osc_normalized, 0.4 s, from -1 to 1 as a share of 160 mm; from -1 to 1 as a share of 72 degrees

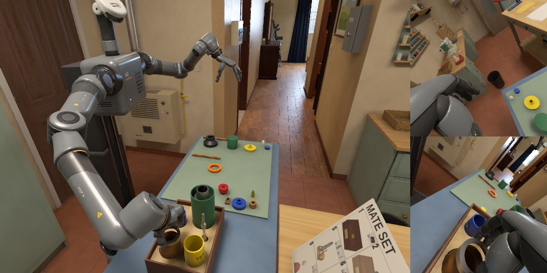R 414 -579 118, 1 1 -100, 18 98 1, 56, tips 16 9 124, 27 81 125, 6 81 125, -14 43 56. L 567 215 376, 0 0 -100, -100 0 0, 96, tips 17 13 122, 29 -106 123, 6 -107 125, -18 -107 121. Base. Camera 589 -1010 663, -12 88 -46, 99 11 -4

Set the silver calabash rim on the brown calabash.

[-0.001, 0.001, -0.091, 0.002, 0.000, 0.001, 0.14, 0.000, 0.000, 0.000, 0.000, 0.000, 0.000, 0.000, 0.000, 0.000, 0.000, 0.000, 0.000, 0.000, 0.000, 0.000, 0.000, 0.000, 0.000, -1.00, 0.000, 0.000, 0.000, 0.000, 0.000, 0.000, 0.000, 0.000, 0.000, 0.000, 0.000, 0.000, 0.000, 0.000, 0.000]
